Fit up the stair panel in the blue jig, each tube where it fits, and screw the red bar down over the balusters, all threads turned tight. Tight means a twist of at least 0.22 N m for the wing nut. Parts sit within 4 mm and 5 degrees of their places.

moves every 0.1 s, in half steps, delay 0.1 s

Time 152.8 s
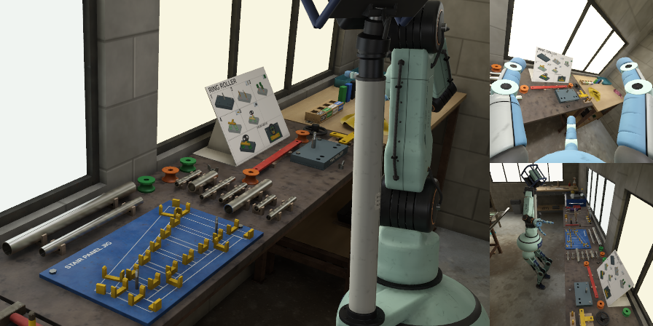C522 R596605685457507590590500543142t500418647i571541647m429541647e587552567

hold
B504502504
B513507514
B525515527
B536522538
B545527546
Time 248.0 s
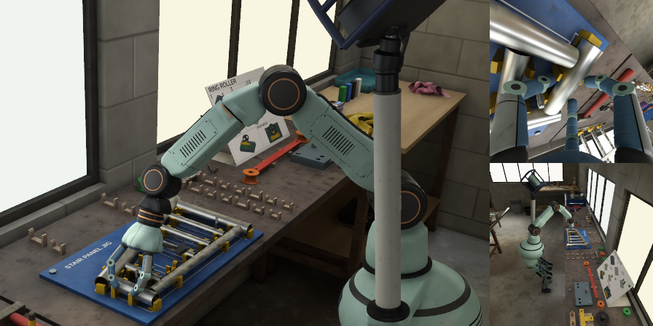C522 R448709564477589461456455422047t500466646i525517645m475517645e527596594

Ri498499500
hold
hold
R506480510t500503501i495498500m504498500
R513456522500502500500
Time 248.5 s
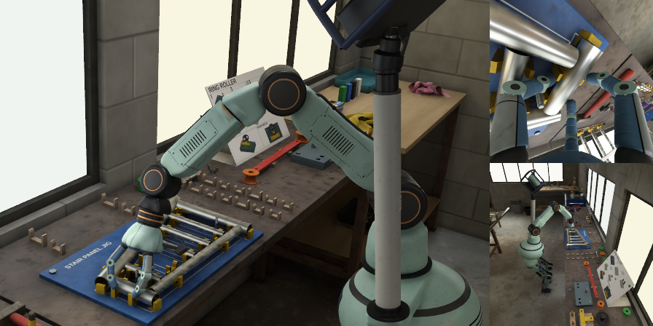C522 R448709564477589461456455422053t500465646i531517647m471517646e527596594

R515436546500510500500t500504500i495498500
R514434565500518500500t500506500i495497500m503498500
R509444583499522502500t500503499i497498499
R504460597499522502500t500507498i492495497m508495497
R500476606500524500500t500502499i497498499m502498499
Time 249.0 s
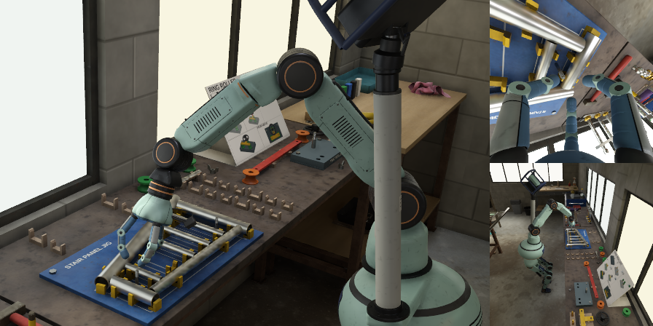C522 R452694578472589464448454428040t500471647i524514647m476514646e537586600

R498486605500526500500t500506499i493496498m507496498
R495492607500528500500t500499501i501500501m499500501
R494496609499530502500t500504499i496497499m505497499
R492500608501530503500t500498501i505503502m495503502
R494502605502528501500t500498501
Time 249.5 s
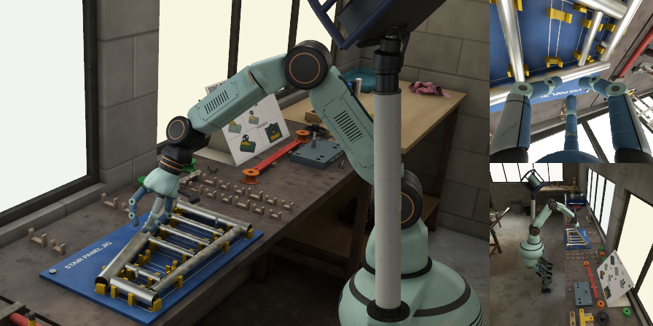C522 R451690607463588471432453444029t500475646i519511645m481511645e542585609

R495502606500530500500m495503502
R496500604499530502500
R500500606501532503500
R504500606502532501500
R509500606502532501500
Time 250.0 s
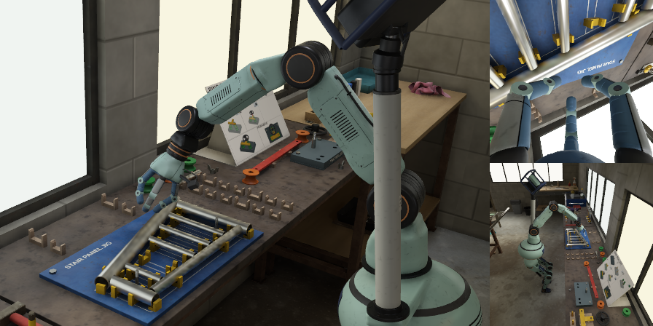C522 R450690637455588482420452465037t500473647i523513647m477513647e542587618

R513502606502532501500
R519502604501532503500
R523500604499532502500
R527500606500532500500
R531502601502530501500
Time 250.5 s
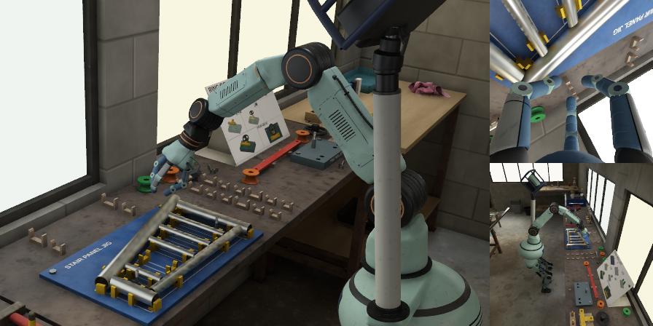C522 R454690666451587496414451490037t500473647i523513647m477513647e544590627

R537500600501530503500
R540500597501530503500
R540500597502530501500
R540500597500528500500
R540502597500528500500
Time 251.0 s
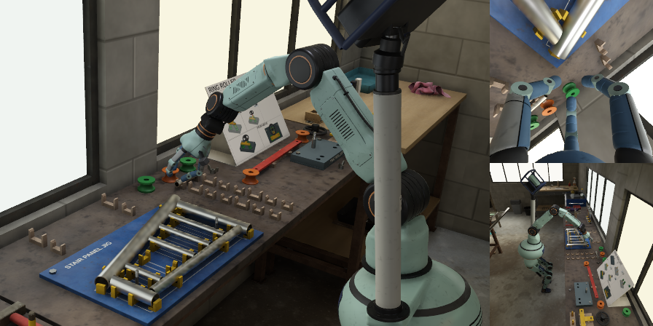C522 R464690694450586510415449515037t500473647i523513647m477513647e548592636

R540506601502528501500
R535510599501526503500
R530516599499526502500
R520528589500522500500
R507538571502518501500
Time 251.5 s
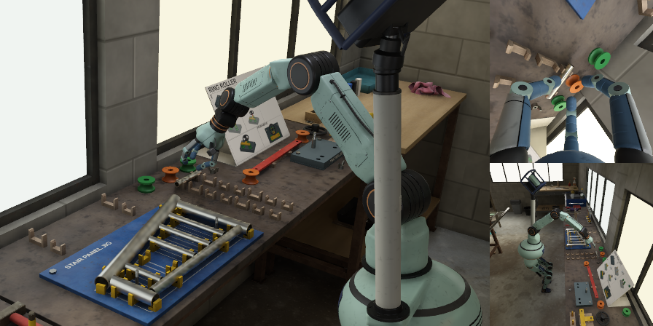C522 R474692721453586521422449536037t500473647i523513647m477513647e550600647

R492540546502512501500
R485538521502506501500
R488524505
R496508500
hold
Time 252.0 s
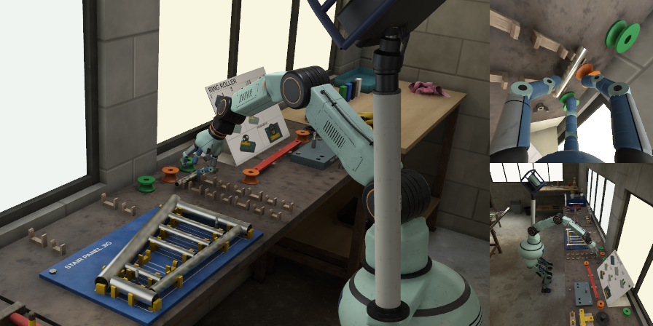C522 R473702732455586526426448543037t500473647i523513647m477513647e547610653

hold
R494516508
R486532513499500497500
R481542515
R480540512
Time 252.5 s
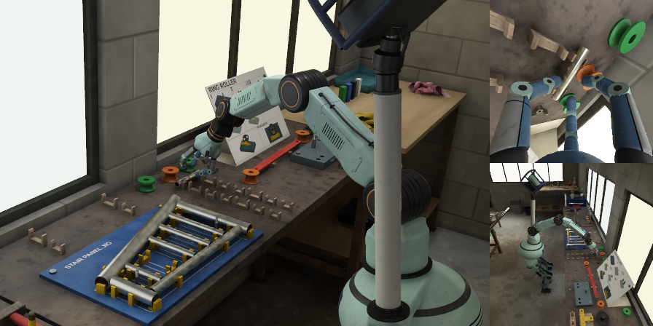C522 R471705734456586526426449543037t500473647i523513647m477513647e546614655

R484532510
R489522508
R495512504
hold
hold
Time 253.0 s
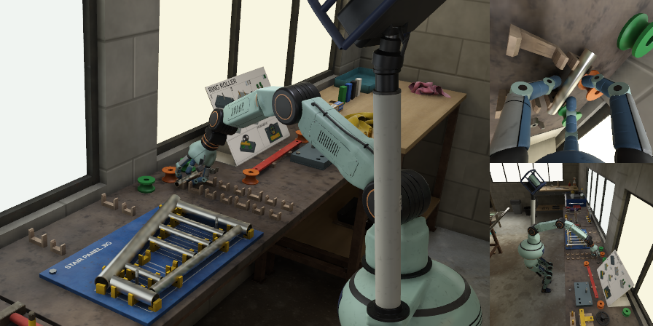C522 R468713736456586526426449543037t500473647i523513647m477513647e543623658

Rt500506500i495497500m506497500
Rt500504499i498499499m502499499
Rt500505498i494496497m507496497
Rt500499500i496498500m505497500
Ri493496501m503498501
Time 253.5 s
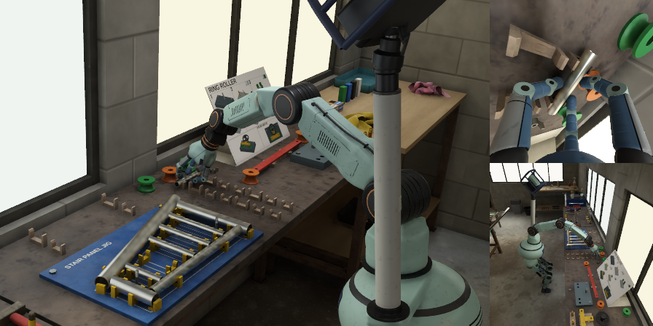C522 R468713736456586526426449543028t500477646i519511645m482511645e543623658

Rt500501500i501500500m499500500
Rt500505498i497498497m503498497
Rt500508497i494496495m507496495
Rt500508497
Rt500508497m506495497
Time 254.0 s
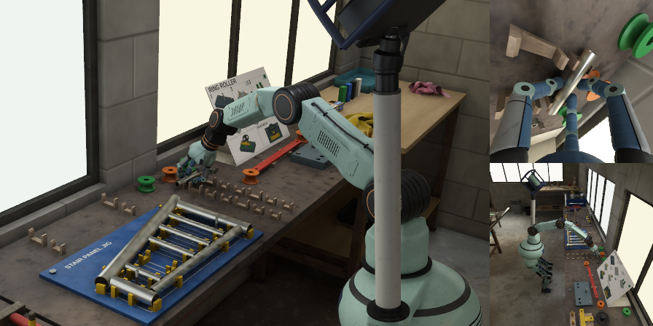C522 R468713736456586526426449543021t500478646i514509644m486509644e543623658

Rt500509497i497496499m503496499
Rt500508497i496496498m504496498
hold
R500496500
R500480500
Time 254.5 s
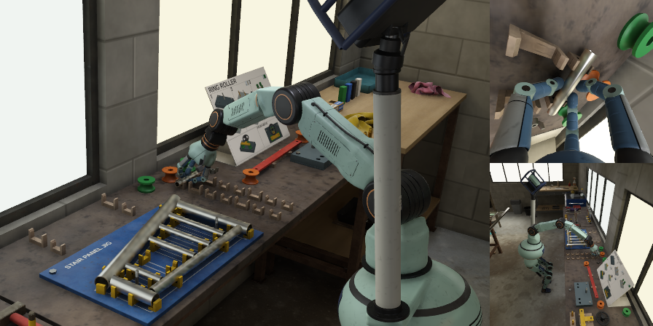C522 R468713736456586526426449543018t500478646i512509643m488509643e543623658

R498458499
R494434490503494504500
R489420478504486506500
R478426455504480509500
R465442433507474513500
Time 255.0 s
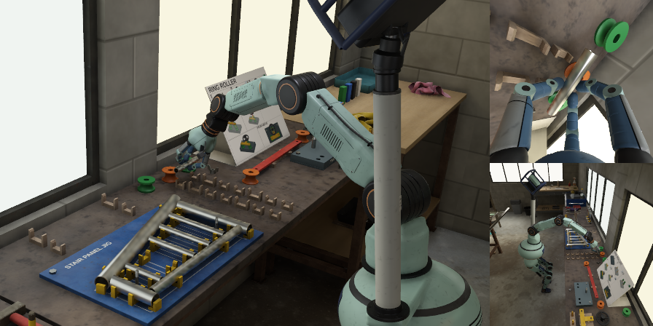C522 R466697733452584525425446537018t500478646i512509643m489509643e545615655

R454462418508472515500
R452478413506472514500
R452490410503470515500
R454496409503468515500
R458498407502466514500
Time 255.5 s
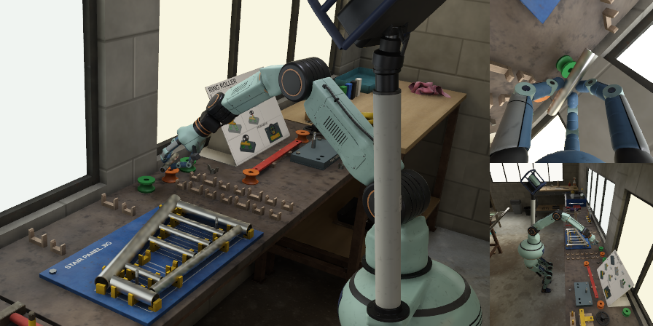C522 R453690709435575514426434513018t500478646i512509643m489509643e545603645

R464498408501466512500
R470500401502466510500
R477500401501466507500
R485500398500464504500
R492500397499464502500
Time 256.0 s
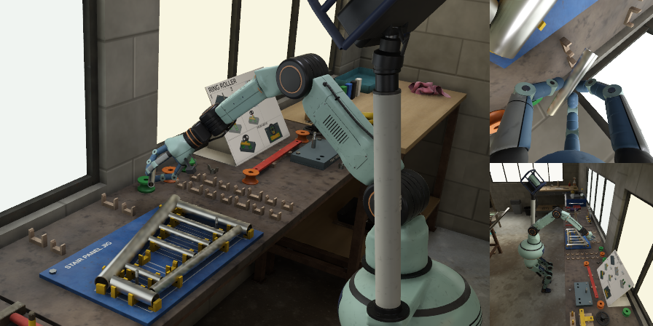C522 R444690682428569494432428490018t500478646i512509643m489509643e543599639

R501500397499464497500
R506498395500464496500
R514498397502466492500
R521498398503466490500
R523498402505466487500
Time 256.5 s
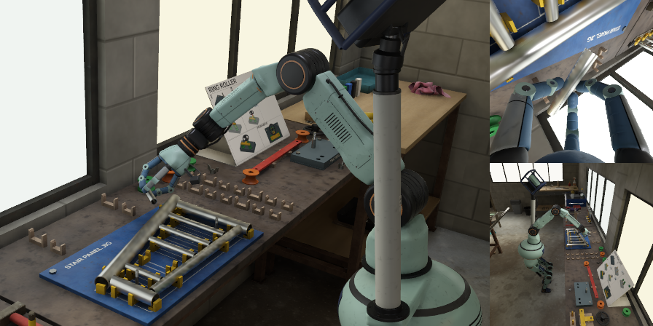C522 R446690653436572472436431467018t500478646i512509643m489509643e542594631

R523498402507466486500
R525498398508466484500
R527498399511468483500
R526500401511470483500
R523502402513470484500
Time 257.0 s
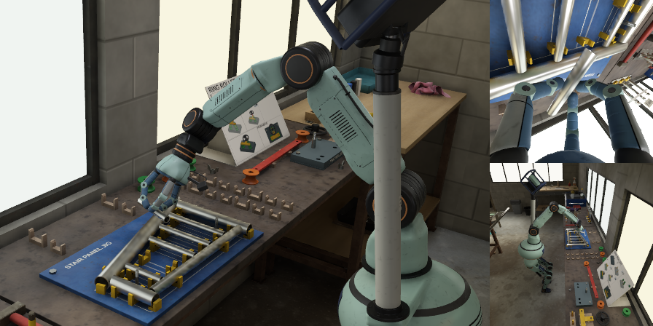C522 R453690626457582462441443443018t500478646i512509643m489509643e542588621

R524508400514472485500
R523514402514472485500
R520528416511476488500
R516538438509482491500
R510544467505488496500
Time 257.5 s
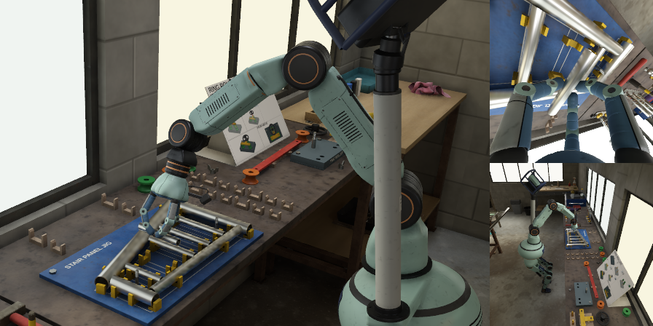C522 R460695601477591465451458424018t500478646i512509643m489509643e541585610

R505540487501494498500
R501522498500498500500
R500508500
hold
hold
R496510503
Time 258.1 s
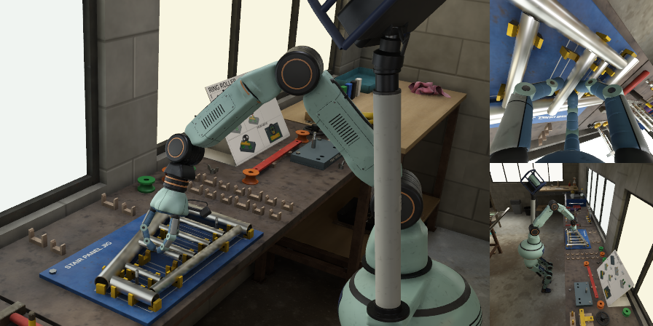C522 R461702598480592466454460421018t500478646i512509643m489509643e537588608

R492522503501500498500
R495528502
R497530501
R500524500
R500516500
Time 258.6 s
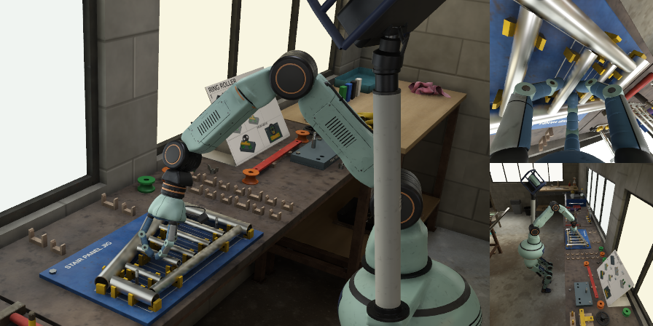C522 R460708599481592466453461421018t500478646i512509643m489509643e534591609

R500508500
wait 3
Rt500504498i499498499m501497499
Rt500501500i499500500m501500500
Rt500498500i502501500m498501500
Rt500497500i503502500m497502500
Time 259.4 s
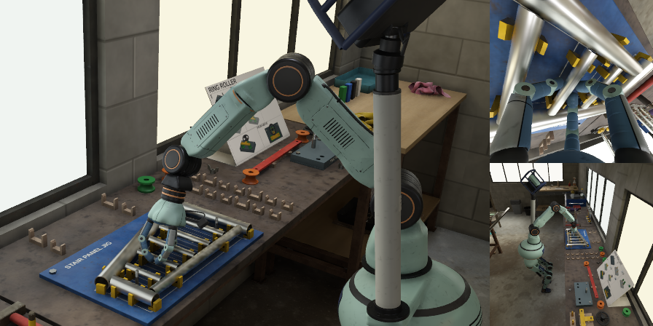C522 R460710599480592466453461421019t500478646i512509643m489509643e533593609

Ri503501500m497501500
hold
Ri504501501m496501501
Ri505501502m494502502
Ri506502502m493502502
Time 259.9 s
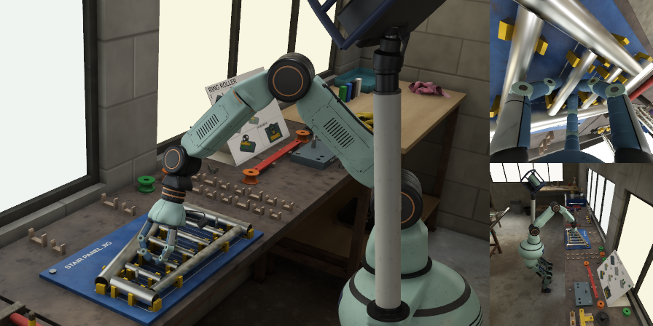C522 R460710599480592466453461421026t500475646i516511644m485511644e533593609

Rt500499500i505501502m494501502
Rt500499501
Ri503501501
hold
R503488504t500493500i507504501m493504501
R507468513
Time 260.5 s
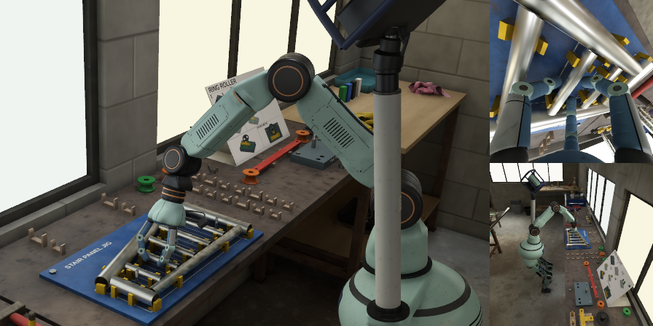C522 R460710599480592466453461421035t500474647i522513646m478513646e533593609

R513448527498504504500
R520434544495512506500
R527434566493518510500
R532448582492520512500
R533466589489522512500
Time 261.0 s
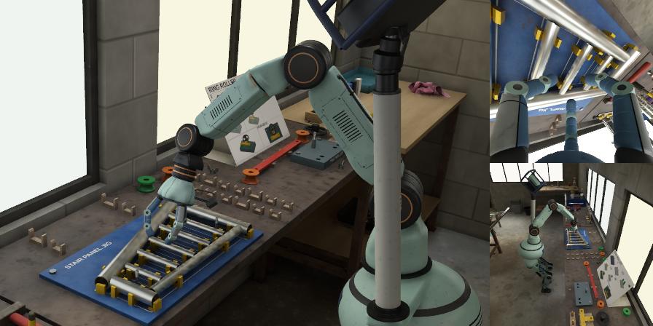C522 R464696608473590465449456426049t500467647i528516647m472516647e543584612

R534476596488524514500
R535484599490526515500
R534490600489528517500
R535496599487528516500
R535498599487528516500
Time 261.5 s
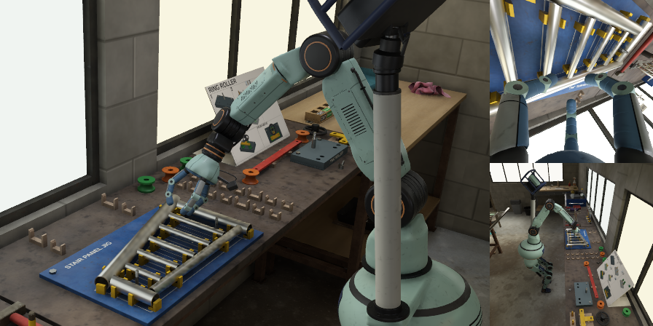C522 R473689634453581464441441444050t500467647i528516647m471516647e554580621

R533498598489526517500
R533498598490526515500
R534498600488528514500
R535498599488526514500
R534498596490524515500
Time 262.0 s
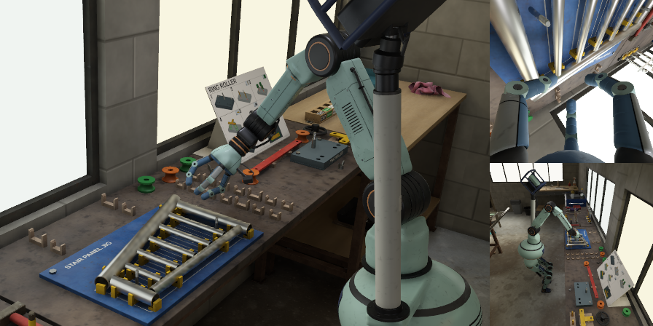C522 R482688661434569470440427467050t500467647i528516647m471516647e559583633

R532500591491522513500
R527500579492518512500
R523498566494514508500
R514498543497510505500
R506500519
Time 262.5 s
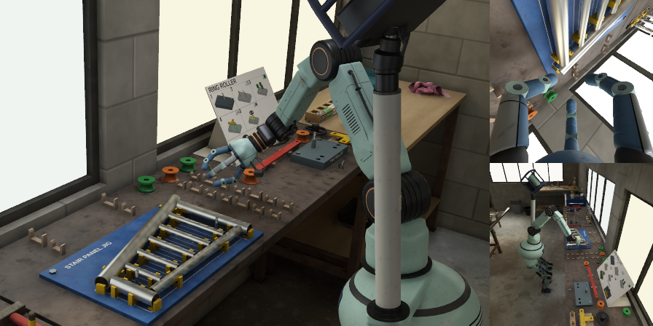C522 R489687684422558478444419484050t500467647i528516647m471516647e563588644

hold
hold
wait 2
B501499500
B504495500
B508489500
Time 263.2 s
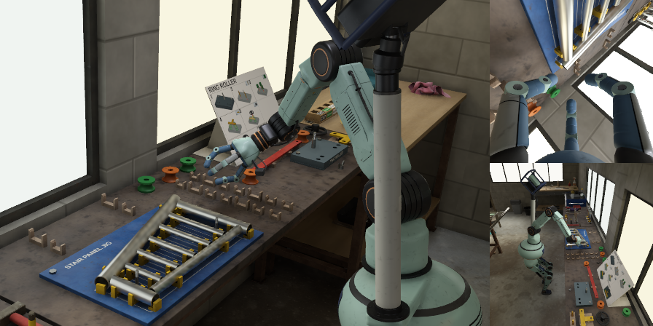C522 R490687686421557479445418485050t500467647i528516647m471516647e563589645

B512482501
B516477501
B519473501
B521469500
B522466500
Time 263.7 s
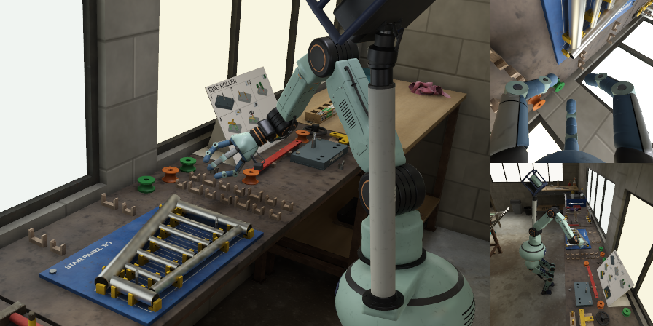C522 R489687698421557479445418485050t500467647i528516647m471516647e562589657

B523465501
B524465501
B524465501
B523467501
B521470501
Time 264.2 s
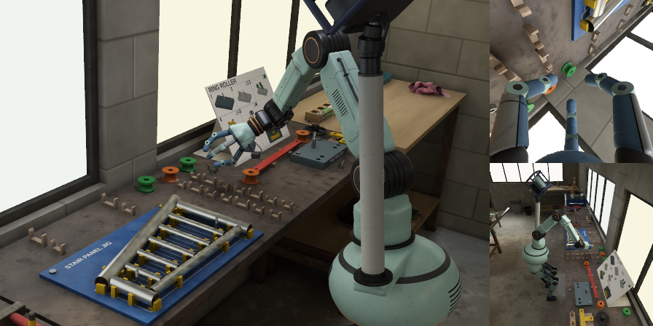C522 R487687721421557479445418485050t500467647i528516647m471516647e561589680

B518474501
B515478500
B511484500
B507489500
hold
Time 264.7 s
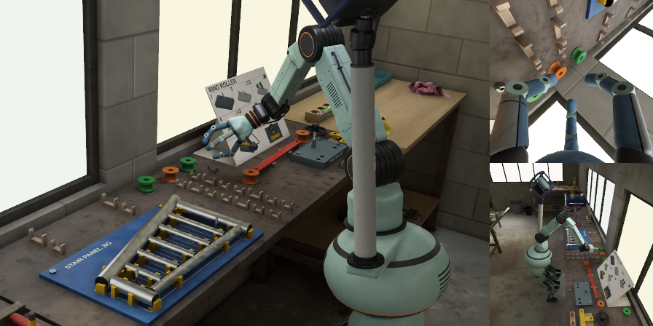C522 R486688737421557479445418485050t500467647i528516647m471516647e559589696

hold
hold
hold
hold
hold
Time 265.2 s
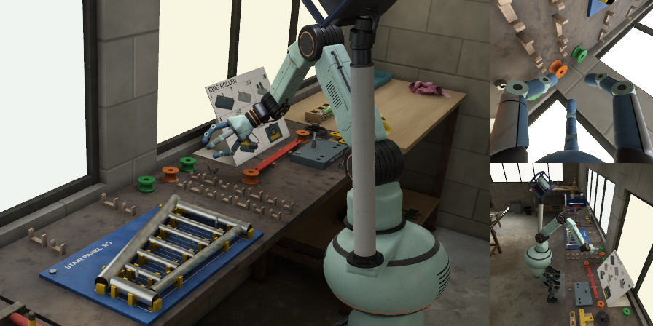C522 R486687738421557479445418485050t500467647i528516647m471516647e559589698

hold
R523500512499504493500
R548502525498510486500
R570502538498514479500
R583504545498518474500
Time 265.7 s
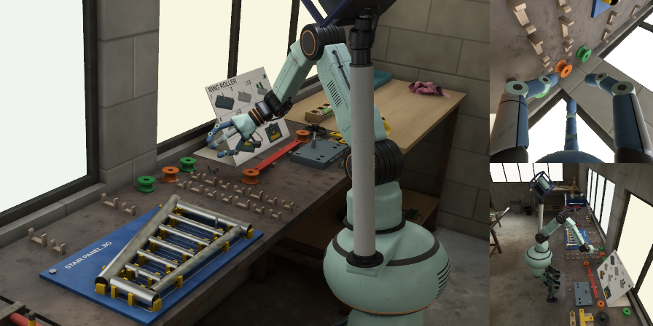C522 R491688741423561481440421488050t500467647i528516647m471516647e561587697

R585504548497520471500
R585504550496522469500
R580504554497522467500
R573504555497522467500
R566504556497522467500
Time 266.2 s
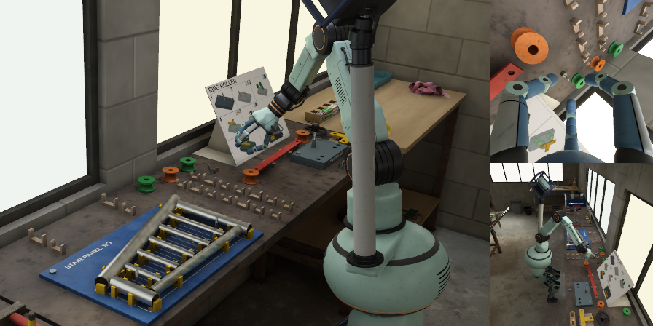C522 R514689755439579492421439503050t500467647i528516647m471516647e569583696

R564502564497522467500
R558502568497522467500
R550502573497522467500
R542502580496522469500
R537502586496522469500
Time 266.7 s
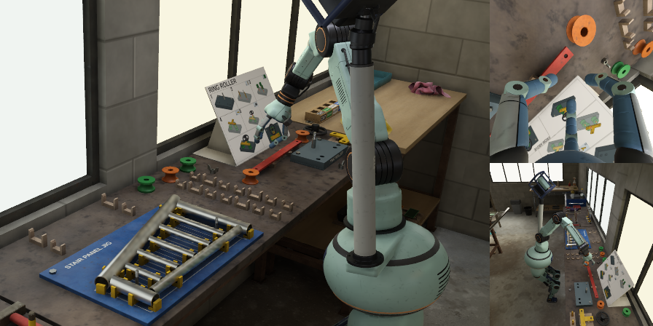C522 R531690772464593499409466523050t500467647i528516647m471516647e570587701

R531506592499522468500
R528512595499522468500
R523526586498518472500
R520540571498516477500
R510548541499512484500
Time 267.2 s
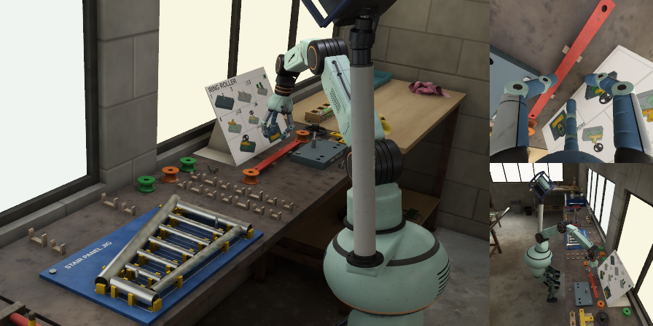C522 R541693796492600500409493542050t500467647i528516647m471516647e567605717

R503546515500506491500
R499528502
hold
hold
R500500500
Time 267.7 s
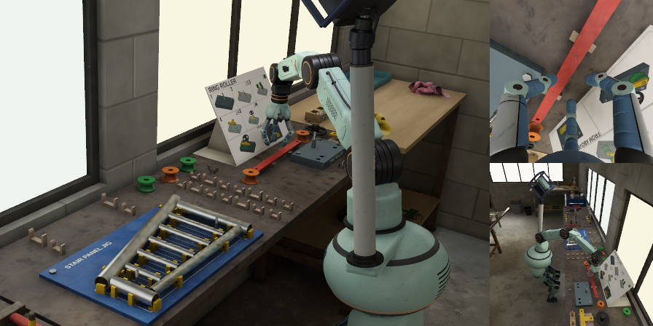C522 R543701802500600500412500547050t500467647i528516647m471516647e566615722

R502504501
R509518505
R514534507
R511546505
R504550502
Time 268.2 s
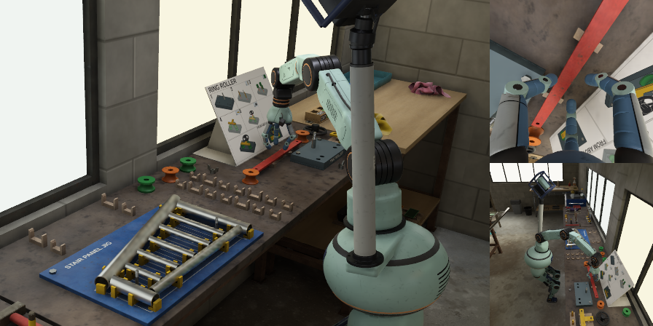C522 R544706803500600500412500547050t500467647i528516647m471516647e566617723

R501544498
R500528500
R500514500
hold
hold
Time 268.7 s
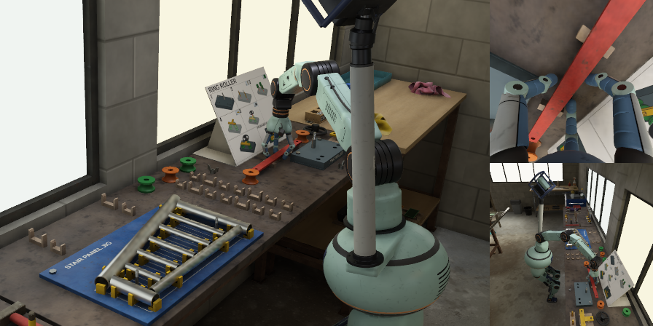C522 R545715803500600500412500547050t500467647i528516647m471516647e566622725

R500500500t500506500i494497500m506497500
Rt500512500i489494500m511494500
Rt500512500
Rt500504498i494496497m506496497
Rt500511494i488491492m512492492
Rt500519490i481486487m519487487
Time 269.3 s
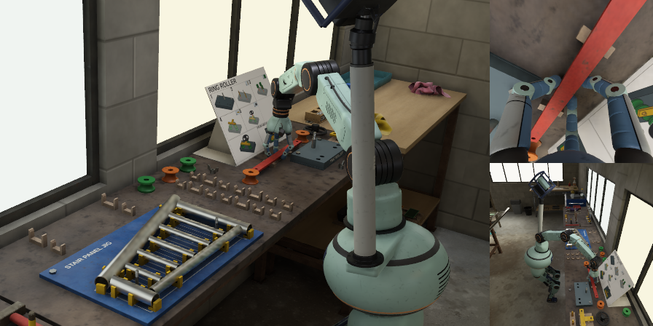C522 R545715803500600500412500547034t500473648i520514647m480513647e566621725

Rt500520490m517487489
Rt500523490i487486492m512487493
Rt500524489i493486494m506486495
Rt500522490i495485495
Rm505485495
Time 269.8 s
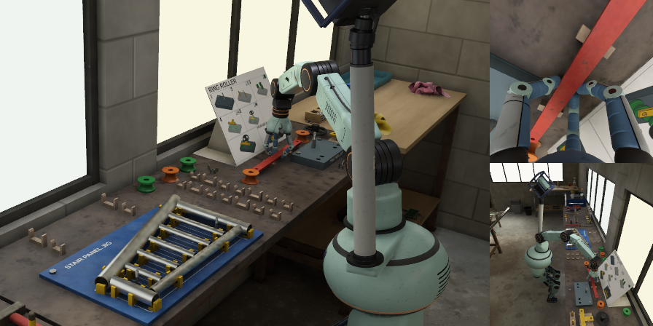C522 R545715803500600500412500547022t500473646i510511642m490511642e566622725

Ri495484494
Ri496483494m504484495
hold
R500496500t500523490i497483495m503483495
hold
Ri498483495m502483495
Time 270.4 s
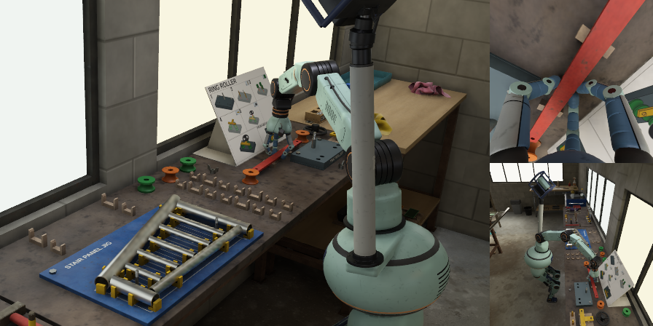C522 R545715803500600500412500547022t500473646i510510643m490510643e566622725

hold
Rt500524489i499483495m501483495
R501490498
R501476498t500525488i500483495m499483495
R500456500
R500436500
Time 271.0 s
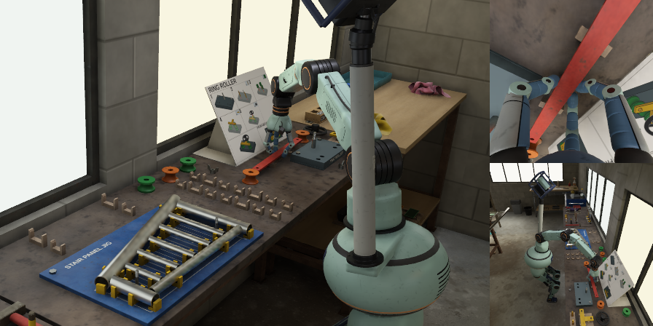C522 R545713803500600500412500547022t500471647i511509643m489509643e566620725

R497418489
R490408472501502498500
R480418452
R472434432m499485496
R469454419
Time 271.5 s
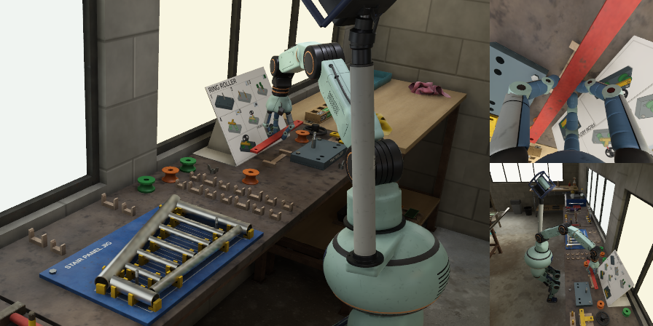C522 R542692796500600501412500548022t500471647i511509643m489508643e566607717

R467466411
R466480408
R465488406
R465492406
R464494408
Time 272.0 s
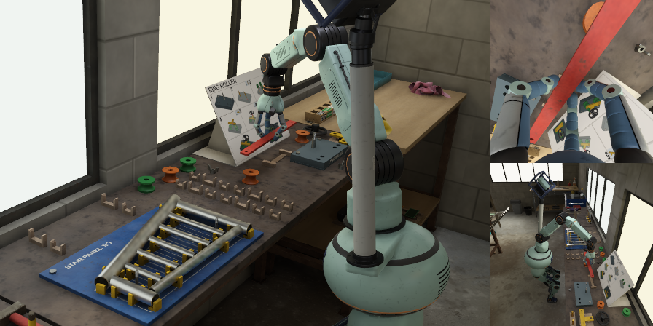C522 R533687774500600501412500548022t500471647i511509643m489508643e563589700

R464496408t500527487i500484496m499485497
R465496406
R463494405497502501500
R464494408
R466496408
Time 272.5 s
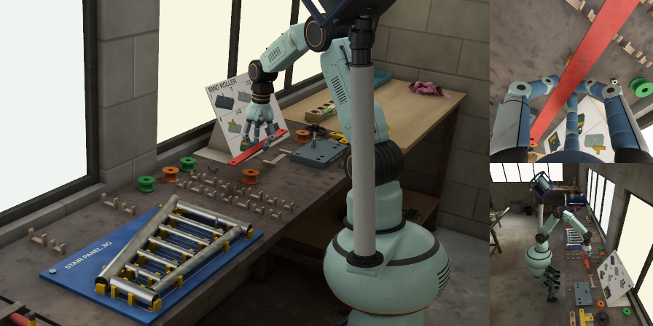C522 R522686746500600501412499548022t500471647i511509643m489509643e562579685

R464496408498500499500
R465494406
R465494406
R465496406
R464496408
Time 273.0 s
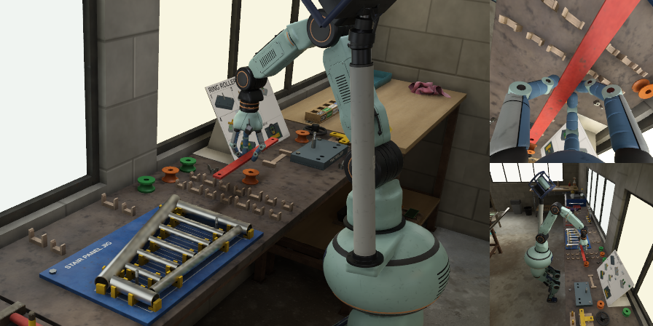C522 R513686720500600501413500548022t500471647i511509643m489509643e562573672

R463496409
R465496406
R467494407
R466494408
R465496410498502499500
